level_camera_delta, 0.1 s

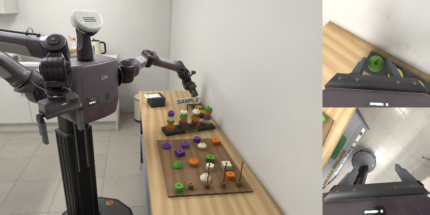R -301 384 684, 0 100 0, -62 0 -78, 110. L 278 617 1794, 49 82 31, 54 0 -84, 59. Base. Camera 702, 1 38 92, 100 -3 0

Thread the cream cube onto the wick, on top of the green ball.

R500500500500500500500 L500467496500501500500 B500500500
